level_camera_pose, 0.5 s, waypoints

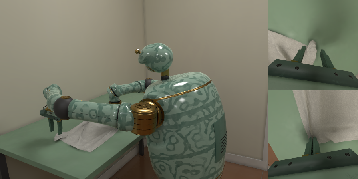R -123 533 1279, 0 100 1, -92 0 40, 2. L -436 494 1167, -6 100 4, -85 -8 52, 50. Base. Camera 548, -1 24 97, 100 5 0
R469633570500600501408500540002 L391623542494600504415492552050 B500500500

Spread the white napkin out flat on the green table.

R469633570500600501408500540001 L389632540501600500414500552047
